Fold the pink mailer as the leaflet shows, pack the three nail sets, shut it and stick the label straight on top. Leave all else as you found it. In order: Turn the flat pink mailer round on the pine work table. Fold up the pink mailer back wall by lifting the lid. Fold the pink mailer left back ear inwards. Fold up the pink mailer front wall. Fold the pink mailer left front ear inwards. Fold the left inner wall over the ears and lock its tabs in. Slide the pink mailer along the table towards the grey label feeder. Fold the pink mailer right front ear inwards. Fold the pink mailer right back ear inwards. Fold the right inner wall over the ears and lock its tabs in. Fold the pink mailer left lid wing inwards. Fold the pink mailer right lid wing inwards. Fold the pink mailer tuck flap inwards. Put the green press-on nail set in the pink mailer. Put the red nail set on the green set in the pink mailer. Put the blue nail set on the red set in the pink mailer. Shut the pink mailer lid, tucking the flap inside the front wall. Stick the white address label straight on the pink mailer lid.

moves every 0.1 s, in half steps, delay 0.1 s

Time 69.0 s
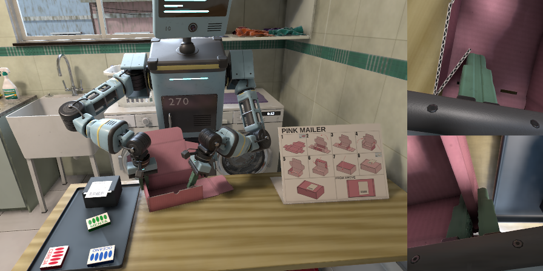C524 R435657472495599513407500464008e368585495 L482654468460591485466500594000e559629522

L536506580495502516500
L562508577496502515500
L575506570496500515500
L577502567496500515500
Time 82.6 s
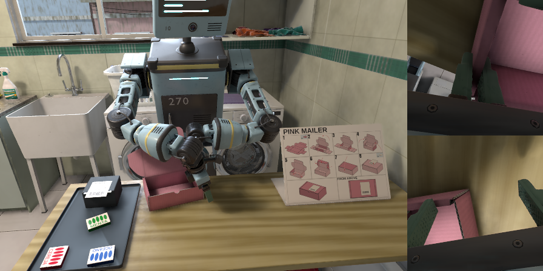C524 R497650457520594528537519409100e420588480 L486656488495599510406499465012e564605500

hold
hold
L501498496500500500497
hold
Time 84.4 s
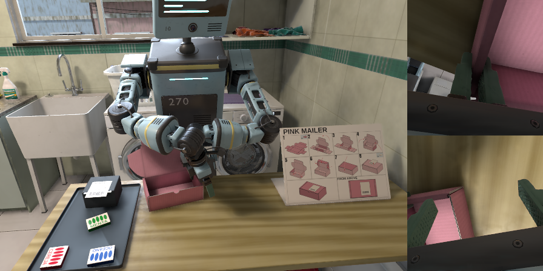C524 R499640451520595525536517408100e423581478 L486656487494599511406498466009e564605500

L504500501 B500499500
L507500501 B500497500
L507500501 B500495500
L510500500 B500493500
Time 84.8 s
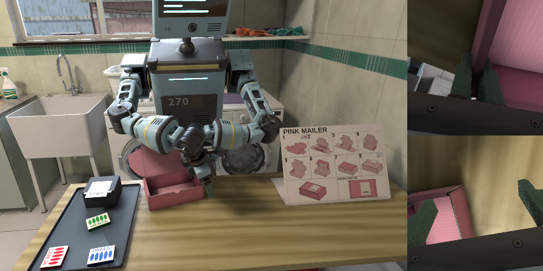C524 R498640451519595525536517408100e422582478 L487656487494599511406498466009e564605500

L514500501 B500492500
L519502502 B500491500
L522502502 B500490500
L524500501 B500488500
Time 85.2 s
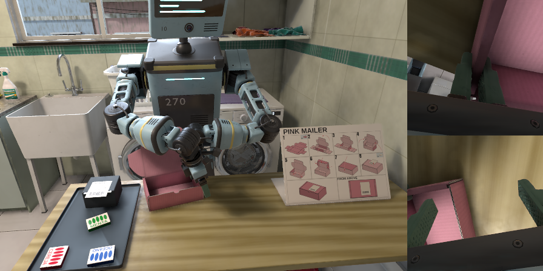C524 R495640450520595525536517408100e419582478 L486656488494599511406498466009e564605501

L524500501 B500487500
L527500501 B500486500
L529500502 B500486500
L532500502 B500485500
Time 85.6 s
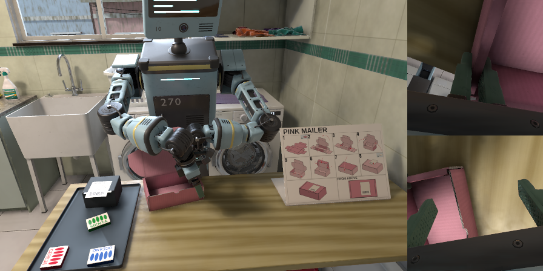C524 R489640450520595525536517408100e413582477 L487656487494599511406498466009e563605502

L532500502 B500484500
L532500502 B500483500
L532500502 B500483500
L532500502 B500483500
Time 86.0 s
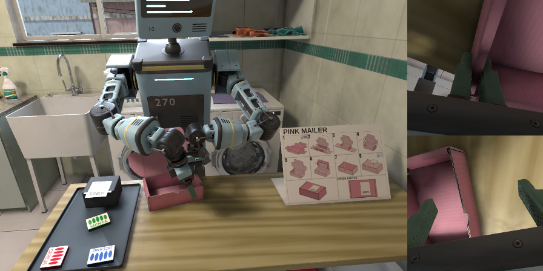C524 R482640450520595525536517408100e406582477 L486656487494599511406498466009e563604505

L533500503e530488511 B500484500
L534502502 B500484500
L533500501 B500484500
L532500502 B500484500
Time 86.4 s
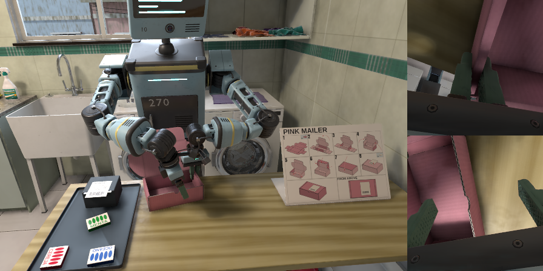C524 R475640449520595525536517408100e399582476 L487656487494599511406498466009e562602507

L529500502 B500485500
L527500501 B499486500
L527500501 B499487500
L526500503 B500487500
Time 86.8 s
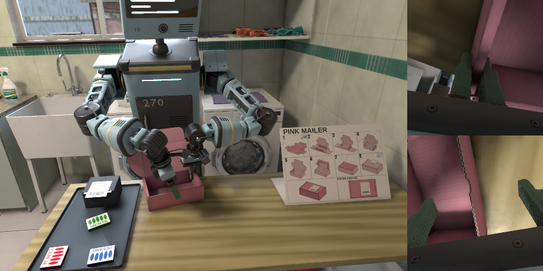C524 R469640449520595525536517408100e393582476 L486656487494599511406498466009e561600510

L522500502 B500488500
L518500499 B500490500
L516500502 B500492500
L516500502 B500493500
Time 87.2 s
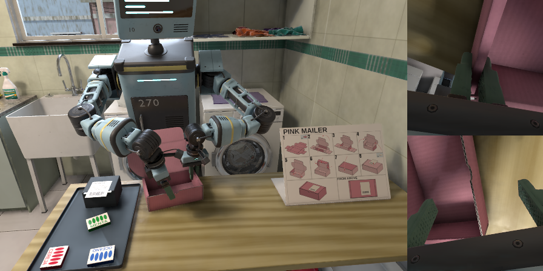C524 R464640448520595525536517408100e388582476 L486656487494599511406498466009e560599512

L512500502 B500494500
L507500501 B500496500
hold
hold
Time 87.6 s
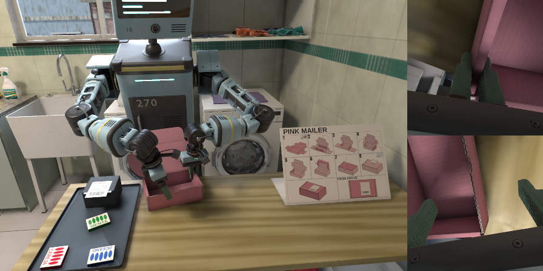C524 R462640448520595525536517408100e385582475 L486656488494599511406498466009e559598513

L503500500
hold
hold
hold
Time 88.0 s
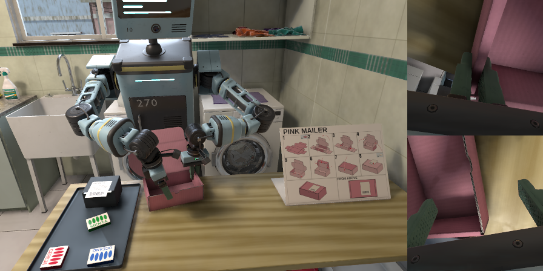C524 R462640448520595525536517408100e385582475 L487656488494599511406498466009e559598514

hold
R486498504506514502460 L500500500500500500512
R471494508510528503460
R456492511515540507460
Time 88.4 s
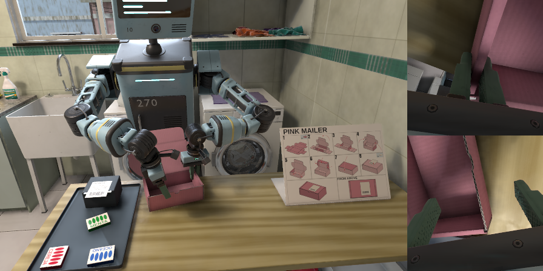C524 R460639449520594526529520406084e384582475 L487656488494599511406498466018e559598514

R449490513519550508460 L500500500
R446490516521556509460 L505502491504500501500
R444488516521556509460 L506504482510500503500
R443488514521556509466e427498511 L510504472515500504500
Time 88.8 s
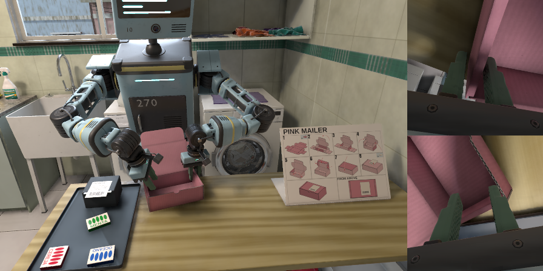C524 R449637452526592530492533406027e371584476 L487656486494599513406499466021e559598513

R443488514522558507500e426496516 L512504466516502505500
R443488514522558507500e427498518 L514504463518502504500
R444490516524556509500e430500521 L513504464518502504500
R444498522525554510500e434502525 L511506470515500504500
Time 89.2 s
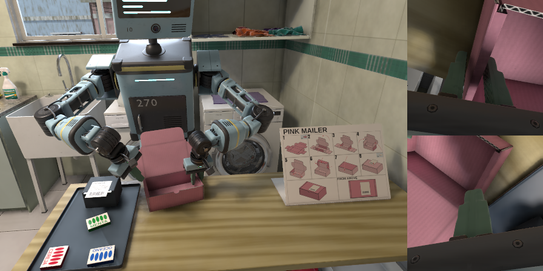C524 R437635455534589531452544424000e355583480 L490657479491596525406500466021e557597511

R448502527527552511500 L509502476512500504478
R452514538533548513500 L506502487
R456524546536544513500
R464526545533534510500 L500504500
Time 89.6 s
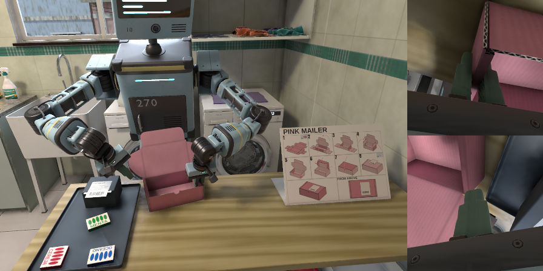C524 R426637462539585536425552458000e342584485 L491658475488594532406500466009e554597508

R474522536527526508500
R487512520516514505500
R495504506 L500506500
hold
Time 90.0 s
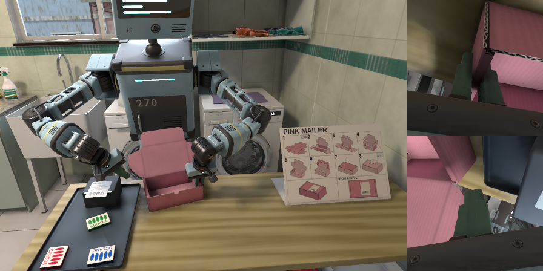C524 R421640468541581542418553479000e336587490 L491658475488594532406500466008e554597508

hold
R494508513
R490518533
R484526549
R489526555498502499500
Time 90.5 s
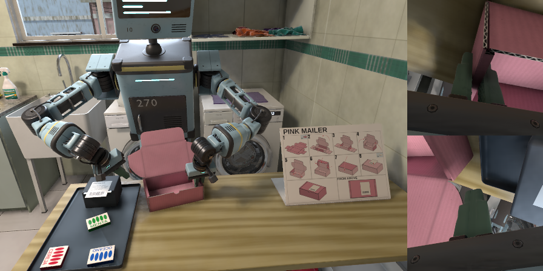C524 R420642472541581542418553479000e334588492 L491658475488594532406500466008e554597508

R508522555e482504516
R530514546
R546502532 L500506500500500500500
R552494521502500501500
